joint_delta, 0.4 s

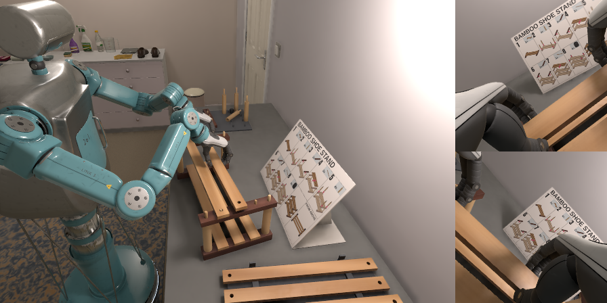R joints 58 18 -50 99 27 -91 43, 551 -72 206, 0 0 -100, 99 16 0, 31, tips 16 24 124, 21 70 125, 5 70 125. L joints 53 24 -48 110 25 -96 65, 526 99 206, 2 -16 -99, -99 -15 0, 31, tips 15 -22 124, 21 -68 125, 4 -69 125. Torso joints 334. Base. Camera 438 -840 767, 16 82 -55, 98 -19 0

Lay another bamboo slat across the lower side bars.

R491501496496493512500485t503531489i499481494m500489496 L490502496496492513501485t503470490i500519494m500512496
